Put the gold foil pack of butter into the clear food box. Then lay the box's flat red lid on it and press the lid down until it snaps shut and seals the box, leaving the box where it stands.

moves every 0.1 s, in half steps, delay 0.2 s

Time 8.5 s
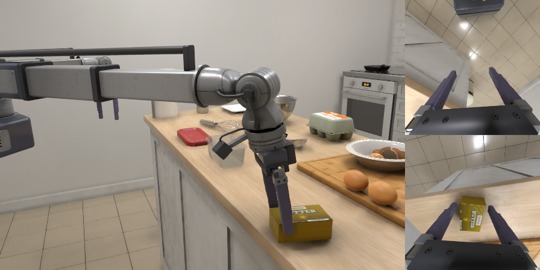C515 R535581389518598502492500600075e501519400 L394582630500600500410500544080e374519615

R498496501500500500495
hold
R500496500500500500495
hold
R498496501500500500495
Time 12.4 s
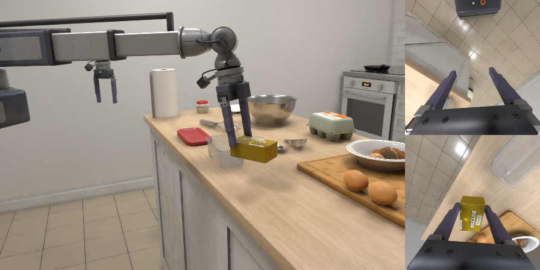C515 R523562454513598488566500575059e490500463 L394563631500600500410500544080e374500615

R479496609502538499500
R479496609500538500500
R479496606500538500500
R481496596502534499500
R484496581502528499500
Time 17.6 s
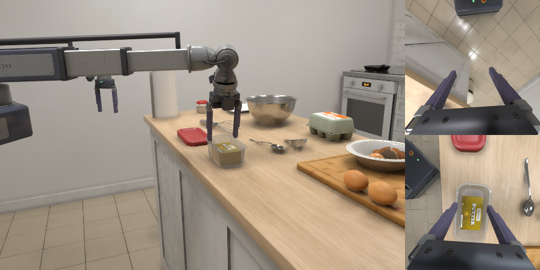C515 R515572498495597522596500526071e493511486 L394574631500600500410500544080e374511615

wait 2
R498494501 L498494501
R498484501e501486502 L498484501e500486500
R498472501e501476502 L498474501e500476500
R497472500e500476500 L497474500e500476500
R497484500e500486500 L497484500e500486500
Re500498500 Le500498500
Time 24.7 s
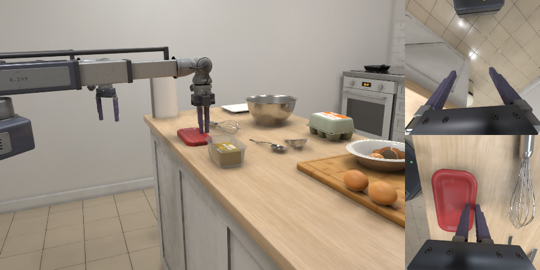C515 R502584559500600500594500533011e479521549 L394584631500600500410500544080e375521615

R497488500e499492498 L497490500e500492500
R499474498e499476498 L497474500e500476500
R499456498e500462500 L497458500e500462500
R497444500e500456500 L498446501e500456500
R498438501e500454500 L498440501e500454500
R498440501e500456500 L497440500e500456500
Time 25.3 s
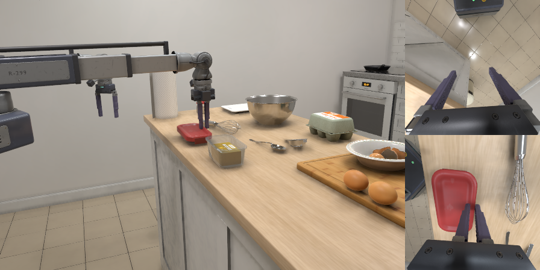C515 R502578559500600500594500533011e479517549 L394578631500600500410500544080e374517615

R498442501e499456498 L499442498e500456500
R497450500e499456498 L499450498e500456500
R497466500e499470498 L498466501e500470500
hold
L498500501
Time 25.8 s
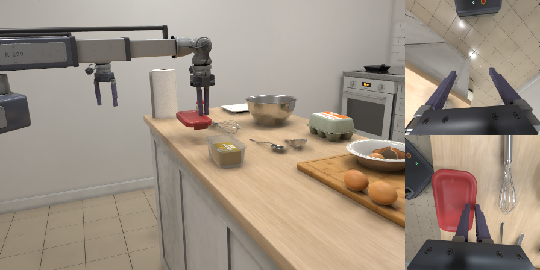C515 R502566559500600500594500533011e479504549 L394566630500600500410500544080e375504615

hold
hold
R499496496
R508496478
R518496453496502501500
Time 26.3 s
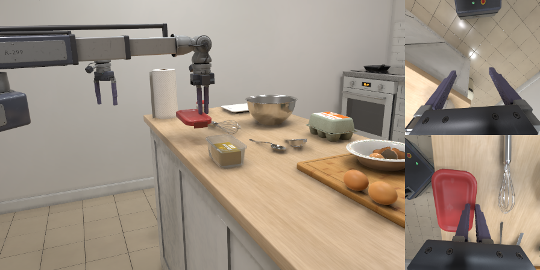C515 R502565559500600500594500533011e479503549 L394565631500600500410500544080e375503615

R528496427494502502500
R537496410493502504500
R539496400493504504500
R539496400493504504500
R539496400493504504500 L497498500
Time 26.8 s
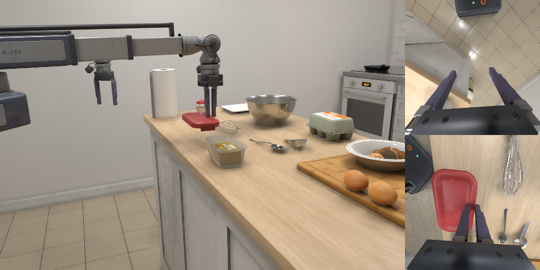C515 R509565542498600496595504531011e485502539 L394565631500600500410500544080e375502615

R539496403493504504500
R539494400493502504500
R539494403493502504500
R537494410493504504500
R530494423494504502500
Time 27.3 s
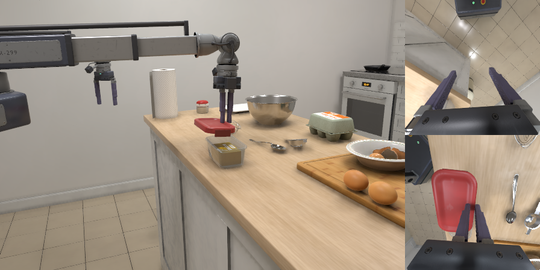C515 R520565515494599490596509528011e498502519 L394565631500600500410500544080e374502615

R522494442494502502500
R514494460
R506496482
R501496494
R498496501499500498500
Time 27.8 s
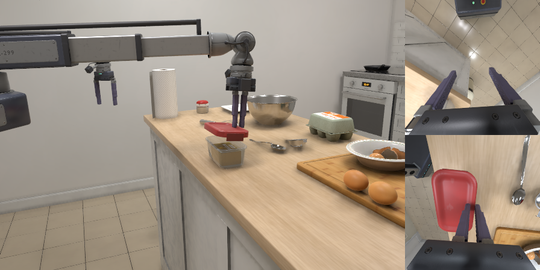C515 R527565498491599486596512525011e507502506 L394565631500600500410500544080e374502615

hold
hold
R497506500e503510500 L497508500e500510500
R497520500e503524500 L497522500e500524500
R498530501e503532500 L498532501e502532499
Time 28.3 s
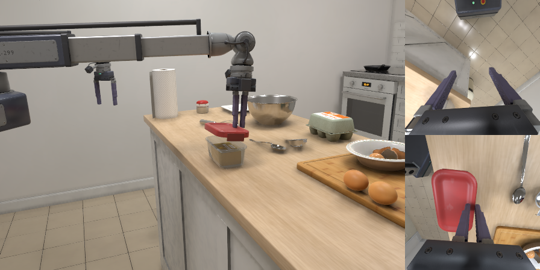C515 R527565498492599486596512525011e507502505 L394565631500600500410500544080e374502615

R498524501e503528500 L500526500e503528500
R498510501e503514500 L498512501e502514499
hold
hold
hold
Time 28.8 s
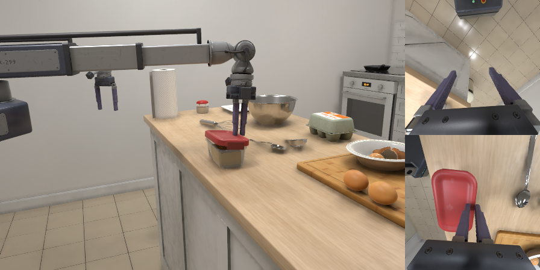C515 R527571498492599486596512525011e507509505 L394571631500600500410500544080e375509615

hold
R496496495
R494496492
R495496491
R496496493502500499500
R496498495505500496500
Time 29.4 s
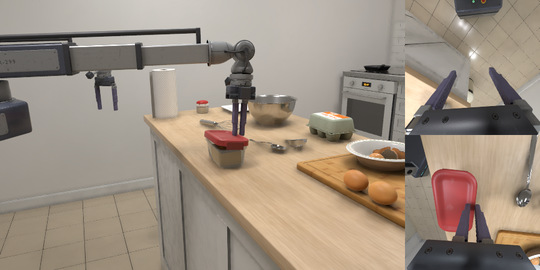C515 R527571497492599486596512525011e507508505 L394571631500600500410500544080e374508615

R495498497505500493500
R495498497508500491500
R496498495509500490500
R496498495508500491500
R496498498506500492500
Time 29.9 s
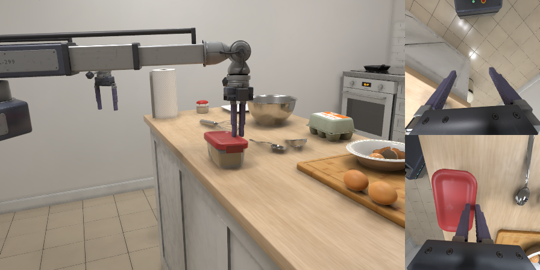C515 R526571496497600491597505525011e504508501 L394571631500600500410500544080e374508615

R497496500
hold
hold
R498496501499498498540
R497496500499498498540
R497496500500500500540
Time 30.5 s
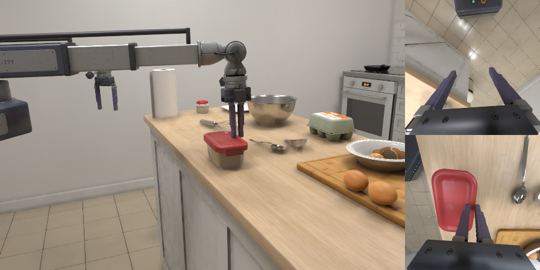C515 R526571496502600495597500525011e500508498 L394571631500600500410500544080e374508615

R498496501500500500540
R498496501500500500540
R498496501500500500540
R499496498500500500534
hold
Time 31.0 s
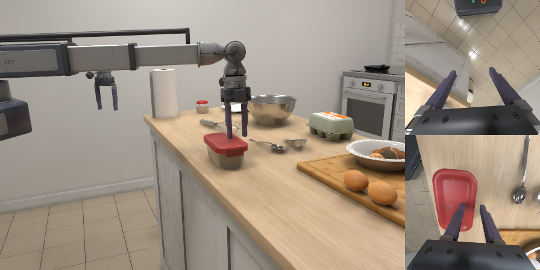C515 R526571496502600495597499526040e499508498 L394571631500600500410500544080e374508615

R498496501
hold
hold
hold
hold
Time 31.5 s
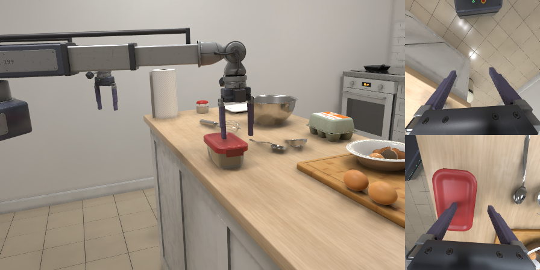C515 R526571496502600495597499526074e500508498 L394571631500600500410500544080e374508615

hold
R497498500
L499500498
R497502500 L499504498
R498504501 L498506501
R498504501 L498506501
R498502501 L498504501
R500504500 L500504500
R500504500 L500504500
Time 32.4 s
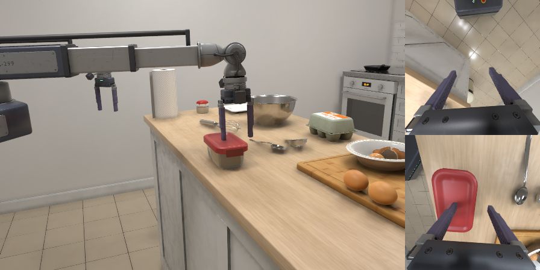C515 R526572496502600495597500526074e500510498 L394572631500600500410500544080e375510615

hold
hold
hold
R500494500 L501494502
R500482500e486482499 L501480502e500482500
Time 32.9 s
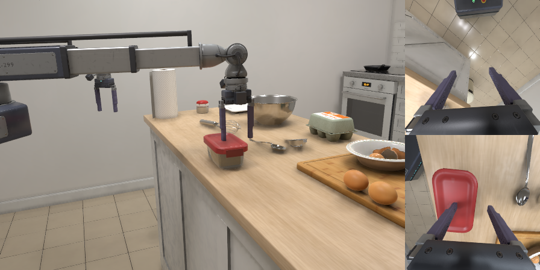C515 R526573496500600494596502526074e501510498 L394573630500600500410500544080e375510615

R498462501e487466497 L500462500e500466500
R496444501e492454499 L496446501e500454500
R496436501e496452501 L496438501e500452500
R498436501e498454501 L498438501e500454500
R501440502e500456500 L500442500e502456499
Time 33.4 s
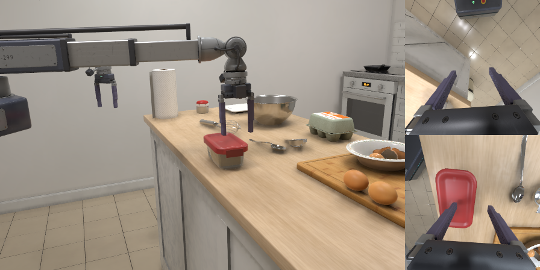C515 R526567496502600495597500526074e500504498 L394567630500600500410500544080e375504615

R500444500e502456499 L497444500e500456500
R497452500e500456497 L497454500e500456500
R497470500e500474497 L498472501e500474500
L498490501
hold
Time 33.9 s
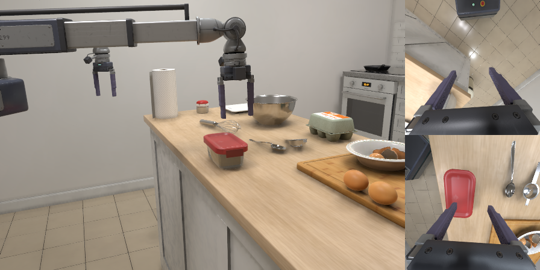C515 R526554496502600495597499526074e500492498 L394554630500600500410500544080e374492615

hold
hold
hold
hold
R498496501
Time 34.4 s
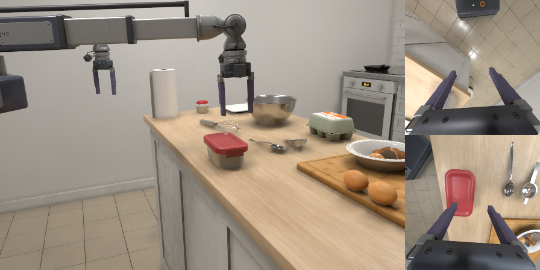C515 R526554495502600495597499526074e500491498 L394553631500600500410500544080e375491615

hold
hold
hold
hold
hold
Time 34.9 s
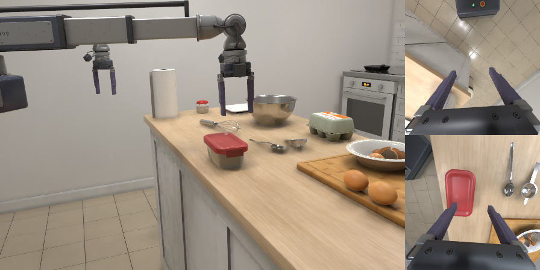C515 R526553496502600495597499526074e500491498 L394553631500600500410500544080e374491615

done
